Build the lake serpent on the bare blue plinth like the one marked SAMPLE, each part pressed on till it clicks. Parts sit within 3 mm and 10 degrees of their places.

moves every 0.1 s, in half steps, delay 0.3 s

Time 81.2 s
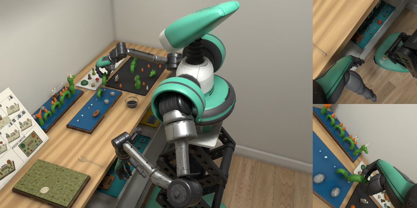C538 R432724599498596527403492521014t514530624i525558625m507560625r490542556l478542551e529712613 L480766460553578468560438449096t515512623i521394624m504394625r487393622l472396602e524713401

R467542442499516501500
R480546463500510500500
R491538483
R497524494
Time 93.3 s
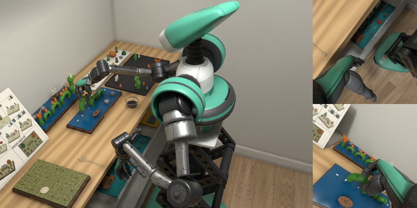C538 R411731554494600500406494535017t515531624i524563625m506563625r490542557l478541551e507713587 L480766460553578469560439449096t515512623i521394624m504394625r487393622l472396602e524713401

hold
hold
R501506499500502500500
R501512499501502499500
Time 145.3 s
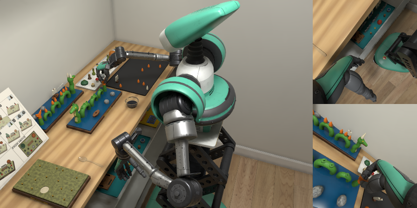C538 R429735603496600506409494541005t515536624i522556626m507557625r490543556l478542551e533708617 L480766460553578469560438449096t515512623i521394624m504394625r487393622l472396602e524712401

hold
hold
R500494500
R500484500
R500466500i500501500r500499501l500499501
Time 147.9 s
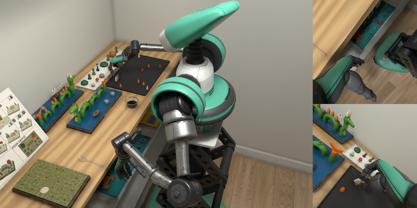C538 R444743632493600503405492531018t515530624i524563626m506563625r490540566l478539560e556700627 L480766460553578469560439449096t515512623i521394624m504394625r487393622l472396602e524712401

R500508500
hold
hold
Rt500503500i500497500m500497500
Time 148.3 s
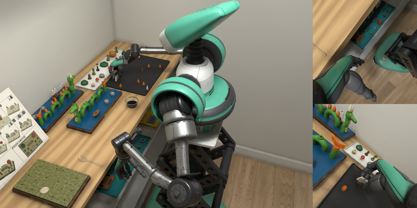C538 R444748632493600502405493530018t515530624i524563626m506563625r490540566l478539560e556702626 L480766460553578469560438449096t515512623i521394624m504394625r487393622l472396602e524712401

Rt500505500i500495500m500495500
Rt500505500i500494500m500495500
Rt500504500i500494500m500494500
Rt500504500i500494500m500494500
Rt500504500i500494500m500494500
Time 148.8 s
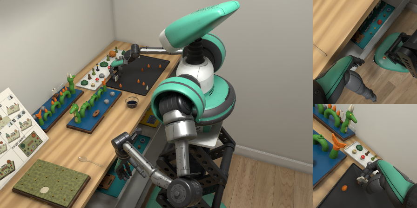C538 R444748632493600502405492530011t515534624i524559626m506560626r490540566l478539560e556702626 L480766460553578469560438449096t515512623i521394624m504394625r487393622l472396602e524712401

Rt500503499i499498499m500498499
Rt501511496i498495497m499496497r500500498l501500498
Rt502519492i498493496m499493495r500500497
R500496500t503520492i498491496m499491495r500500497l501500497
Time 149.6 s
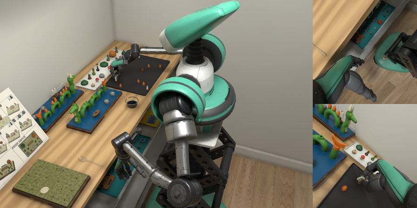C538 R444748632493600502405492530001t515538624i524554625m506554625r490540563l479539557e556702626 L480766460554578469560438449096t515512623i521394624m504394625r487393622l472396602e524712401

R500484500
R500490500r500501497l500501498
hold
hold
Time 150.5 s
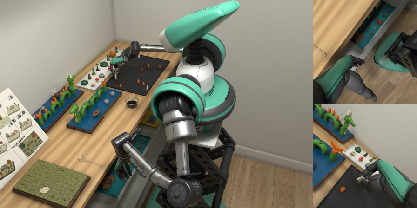C538 R444743632493600502405492530001t515538624i524554625m506554625r490541557l478541552e556701627 L480766460553578469560438449096t515512623i521394624m504394625r487393622l472396602e524712401

R487440445
R485428432500502500500
R483422427
R481428420500502500500
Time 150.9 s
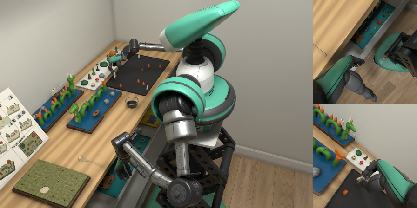C538 R443738627493600502405492530001t515538624i524554625m506554625r490543556l478541551e554701627 L480766460553578468560438449096t515512623i521394624m504394625r487393622l472396602e524712401

R481442414e439502485
R478464405500502500500e436506479
R477486398500504500500
R477506395
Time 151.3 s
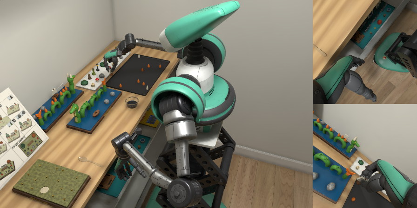C538 R439721609492600503406492532001t515538624i524554625m506554625r490543556l478541551e545701625 L480766460553578468560438449096t515512623i521394624m504394625r487393622l472396602e524712401

R475520394500502500500
R477532395500504500500
R477538395
R478540397499502501500
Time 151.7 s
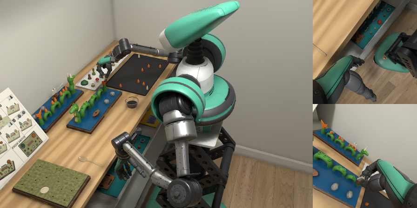C538 R434719587492600503406492534001t515538624i524554625m506554625r490543556l478541551e531704619 L480766460553578468560438449096t515512623i521394624m504394625r487393622l472396602e524713401

R478540400499502501500e453516442
R480538410500502500500
R483532424500502500500
R488524446
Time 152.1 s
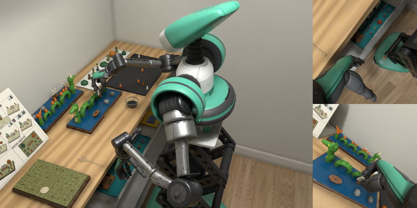C538 R428728564492600503407492536001t515538624i524554625m506554625r490543556l478541551e519710607 L480766460553578468560438449096t515512623i521394624m504394625r487393622l472396602e524713401

R494516469
R499508487
hold
hold
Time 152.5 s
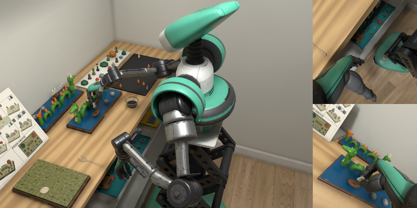C538 R425734549492600504408492537001t515538624i524554625m506554625r490543556l478541551e512713596 L480766460553578469560438449096t515512623i521394624m504394625r487393622l472396602e524713401

hold
R500498500
R500498500500502500500
hold
R499498501
hold
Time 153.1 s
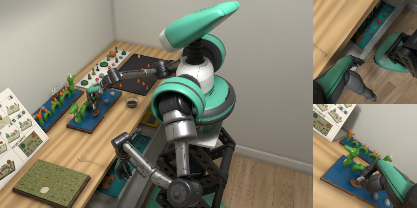C538 R425735548492600503408491537001t515538624i524554625m506554625r490543556l478541551e511713595 L480766460554578469560438449096t515512623i521394624m504394625r487393622l472396602e524713401

hold
hold
R501506499500498500500
R501514499501498499500
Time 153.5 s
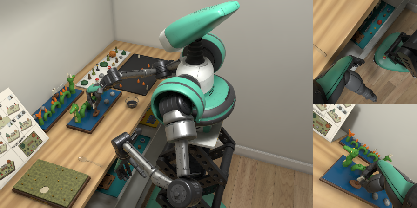C538 R425734548492600503408491538001t515538624i524554625m506554625r490543556l478541551e511713595 L480766460554578469560438449096t515512623i521394624m504394625r487393622l472396602e524713401

R503520500
R501520499
R500518500501500501500
R500514500
R501512501500500500500
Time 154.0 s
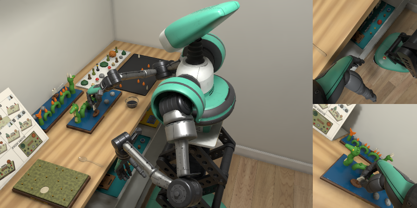C538 R425737548493600504407492537001t515538624i524554625m506554625r490543556l478541551e512714594 L480766460553578469560438449096t515512623i521394624m504394625r487393622l472396602e524713401

R501510501
R500510500
hold
hold
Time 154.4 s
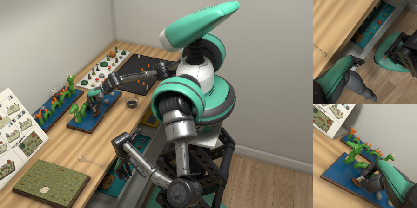C538 R425740548492600505408491537001t515539624i524554625m506554625r490543556l478541551e513715594 L480766460553578469560439449096t515512623i521394624m504394625r487393622l472396602e524713401

hold
R501502499
R501496499
R500494500
R501494499
hold
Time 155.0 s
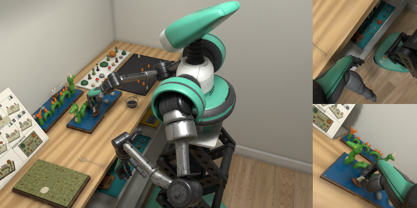C538 R425740548492600505408491537001t515539624i524554625m506554625r490543556l478541551e513715594 L480766460553578469560439449096t515512623i521394624m504394625r487393622l472396602e524713401

R501494499
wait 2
R501496499t501509497i499495498m500495498
R501498499t500501500i500499500m500499500
Rt500499500i500501500m500501500
Rt500499500i500502500m500502500
R500500500t500498499i500502499m500502499
Ri500502500m500502500
R501500501t500498500m500501500
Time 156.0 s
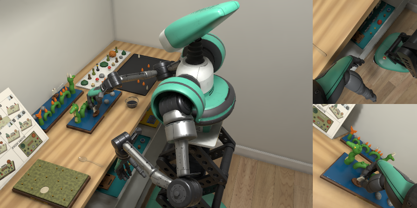C538 R425740548492600505407491537004t514537624i524555626m506556626r490543556l478541551e512715594 L480766460553578469560438449096t515512623i521394624m504394625r487393622l472396602e524713401

Ri500502500m500502500r500499502l501498502
R501496501r500498506l501498505
R500488500t501500501i499501500r500499504l500499504
R500478500r500497504l500500505
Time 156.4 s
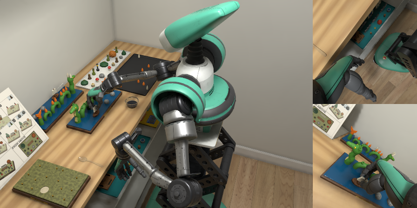C538 R425739548492600504407491537008t514535623i524558626m506558626r490543556l478541551e512715594 L480766460554578469560438449096t515512623i521394624m504394625r487393622l472396602e524713401

R500468500r500498504l500500504e490484504
R500466500
R500474500r500500502
R500484500r500500502l501500501
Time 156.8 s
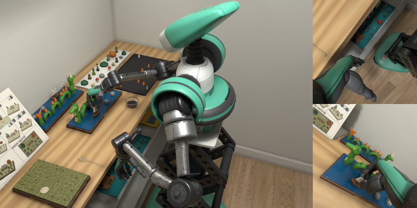C538 R425737548492600505408491537010t515534625i524559625m506560625r490541561l478539556e512714594 L480766460554578469560438449096t515512623i521394624m504394625r487393622l472396602e524713401

R500492500
Rr500501501
hold
hold
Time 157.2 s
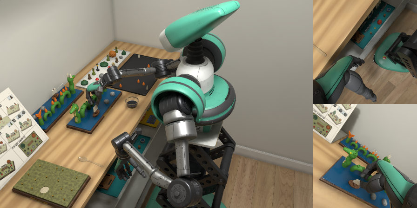C538 R425731548492600504408491537010t515534625i523559625m506560625r490539565l479539559e510712595 L480766460554578469560438449096t515512623i521394624m504394625r487393622l472396602e524712401

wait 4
Rt500498500i500503501m500499499
Rt500489502i500514503m499493494
Rt499473502i497530502m499483476
Rt500462499i494537498m500486461
Rt500466496i494530495m501494461
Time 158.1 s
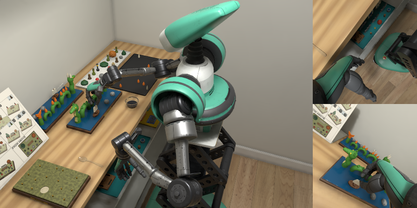C538 R425731548492600504407491537011t515534625i523560626m506559625r490540566l479539560e510712595 L480766460554578469560438449096t515512623i521394624m504394625r487393622l472396602e524712401

Rt501479496i495516496m501500478
hold
Rm500500496
hold
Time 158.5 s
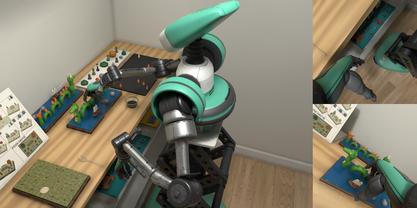C538 R425731548492600504407491537059t515497625i518599626m506543584r490540566l479539560e510712595 L480766460554578469560438449096t515512623i521394624m504394625r487393622l472396602e524712401

R501498501t500511501i500495501
R503490503t500516502i500490502
R510484515500496500500t499515501i499488501
R521480532500490500500t499512500i499487500
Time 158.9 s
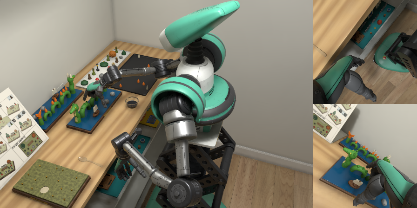C538 R425731548492600505407491537071t515488623i516605624m506543574r490540566l479539560e510712595 L480766460553578469560438449096t515512623i521394624m504394625r487393622l472396602e524712401

R536482552500484500500t500511500i500489500
R550488575500478500500t500512500i500489500
R560496590500474500500t500511500i500488500
R563500596499472499500t500509500i500489500e605478587
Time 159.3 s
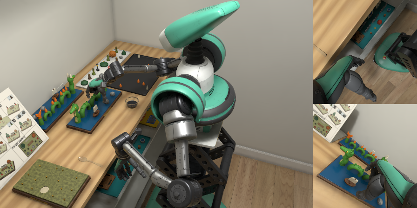C538 R428728553492600504406491532044t515507625i515589625m506543574r490540566l479539560e512711598 L480766460554578469560438449096t515512623i521394624m504394625r487393622l472396602e524712401

R564502597499472499500t500508500i500488500e612464583
R564504597499472499500t500507500i500495500e619454573
R566508596500472500500t500503500i500495500e622440561
R566506596500472500500
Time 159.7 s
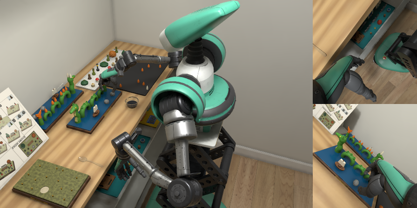C538 R441727573492600502401492513024t515520625i515574626m506543574r490540566l479539560e531709616 L480766460554578469560439449096t515512623i521394624m504394625r487393622l472396602e525712401

R564508597500470497500t501506498i501491498m500501499r500500499l500500499
R563510596499470499500t501502500i500498500m500501500r500500501l500499500
R563514596499472499500
R563514599499472499500t500498501m500500501r500500501
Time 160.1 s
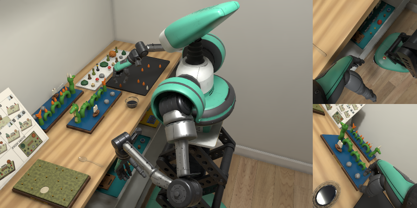C538 R456729594492600501401492492016t515525625i515568626m506543574r490540566l479539560e558696630 L480766460554578469560439449096t515512623i521394624m504394625r487393622l472396602e524713401

R563514599499472499500
R561514600499474499500l500501500
R561516600499474499500
R561518597499472499500
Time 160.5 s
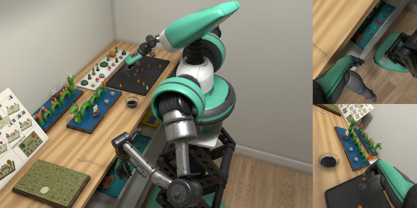C538 R470732615493600499405493470014t515526625i515567626m506544574r490540567l479538560e577673633 L480766460554578469560438449096t515512623i521394624m504394625r487393622l472396602e524713401

R563518596500470500500
R563520596500470500500
R563520596500472497500
R563524593500472497500
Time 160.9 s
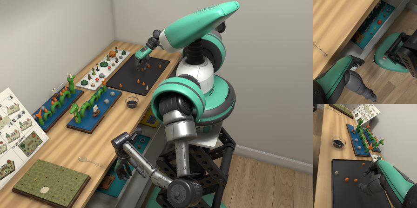C538 R482735634494600497411493454014t515526625i515567626m506544574r490540567l479539560e582661631 L480766460554578469560439449096t515512623i521394624m504394625r487393622l472396602e524713401

R561526594501472499500
R561528594501472499500
R556530583500474497500
R547532566500478497500
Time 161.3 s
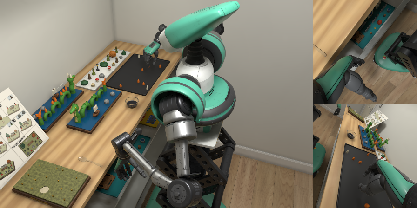C538 R497740657494600496425493435014t515526625i515567626m506544574r490540567l479539560e580666632 L480766460553578469560439449096t515512623i521394624m504394625r487393622l472396602e524713401

R531528545500486497500
R516522524501492496500
R506514508
hold
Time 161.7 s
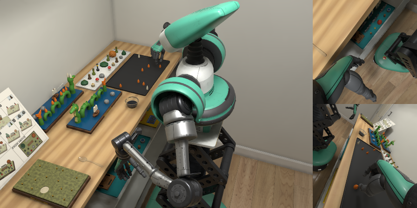C538 R509746674495600495437492423014t515526625i515567626m506544574r490540567l479539560e572680633 L480766460553578469560439449096t515512623i521394624m504394625r487393622l472396602e524713401

hold
hold
hold
R500506500
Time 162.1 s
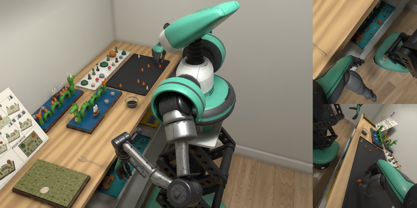C538 R510748676496600495439494421014t515526625i515567626m506544574r490540567l479539560e568684633 L480766460553578469560439449096t515512623i521394624m504394625r487393622l472396602e524713401

R500512500500498500500
R499520499
R499524499
R500522500501500499500
R500514500
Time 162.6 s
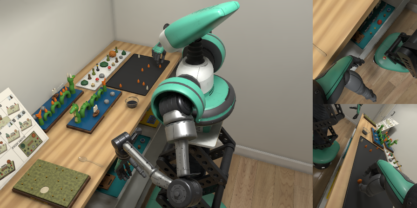C538 R510750676497600495439494421014t515526625i515567626m506544574r490540567l479539560e567685633 L480766460553578469560439449096t515512623i521394624m504394625r487393622l472396602e524713401

hold
hold
Rt500504500i500496500
Rt500506500i500494500
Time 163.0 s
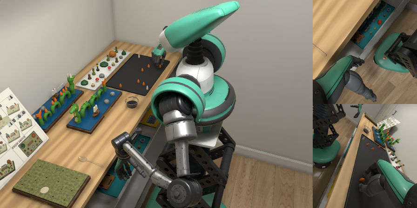C538 R510753676497600496439495421014t515526625i515567626m506544574r490540567l479539560e566687632 L480766460553578469560439449096t515512623i521394624m504394625r487393622l472396602e524713401

Ri500494500
Rt500506500i501493500
Rt500506500i501494500
Rt500506500i501493500
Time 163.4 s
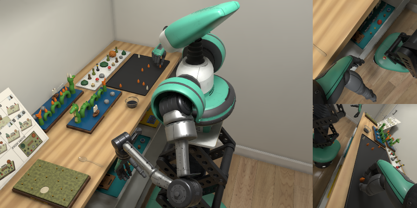C538 R510753676497600496439495421009t515529625i516563626m506544574r490540567l479539560e566687632 L480766460553578469560439449096t515512623i521394624m504394625r487393622l472396602e524713401

Rt500504499i500497499
Rt500508497i501493497m500500499r500500498l500500499
Rt500510496i501492496m500500497r500500497l500500497
R499500499i501491497r500500497l501500497
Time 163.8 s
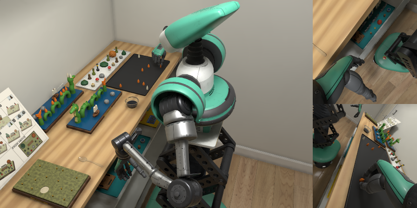C538 R510753676497600496439495421004t515532626i516557627m506544574r490540567l479539560e566686632 L480766460553578469560439449096t515512623i521394624m504394625r487393622l472396602e524713401

R500496497t501510498m500500497r500500497
R500490500t501508498i501492498m500500497r500500497l501501498
R500484500t501506499i501494499m500500497r500500497l500500498
R500482500i501494498m500500497r500501498l500501498
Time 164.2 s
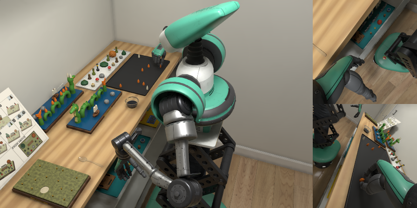C538 R510753676497600496440495421002t515533624i516557626m506544571r490540563l479539557e566687632 L480766460553578469560438449096t515512623i521394624m504394625r487393622l472396602e524713401

R500484500
R500488500
hold
hold
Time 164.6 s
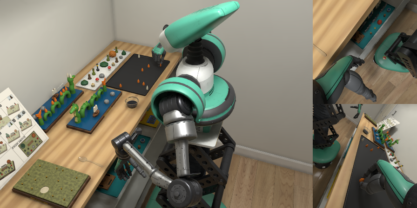C538 R510750676497600496439495421003t515533625i516557626m506544568r490541560l479540554e567685633 L480766460553578469560439449096t515512623i521394624m504394625r487393622l472396602e524713401

hold
R490496490
R477488478500502500500
R459480459500504500500
R444472442499504501500
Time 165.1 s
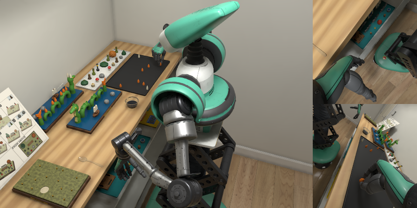C538 R510749676497600496439495421003t515533625i516557626m506544567r491541560l479541554e567685633 L480766460553578469560438449096t515512623i521394624m504394625r487393622l472396602e524713401

R430466428499506501500
R422464423499506501500e507480501
R419466420499506501500t501508498i501493498m500500501
R419468420497506503500m501500500
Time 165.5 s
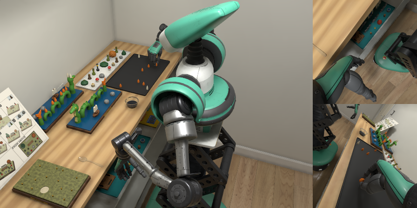C538 R502746667497600496438495422003t515533625i516557626m506544567r491541560l479541554e571681633 L480766460553578468560438449096t515512623i521394624m504394625r487393622l472396602e524713401

R419470420497506503500t501509498i501492498m500500499r499501499
R419470420499508501500i502491497m500500498r499501498l500500499
R419470420499508501500t501508498
R419470420499506501500t501506499i501493498
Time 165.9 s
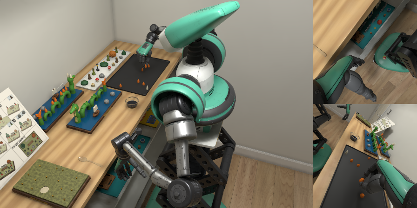C538 R484738650496600495434494425003t515533625i516557626m507544568r491541560l479541554e571680633 L480766460554578468560438449096t515512623i521394624m504394625r487393622l472396602e524713401

R419472420499506501500t501506498i500494498m500500501r500500501l500500501
R419472420499508501500
R419472420497508503500m500500502l501499501e438518492
R419472420497506503500e432514489
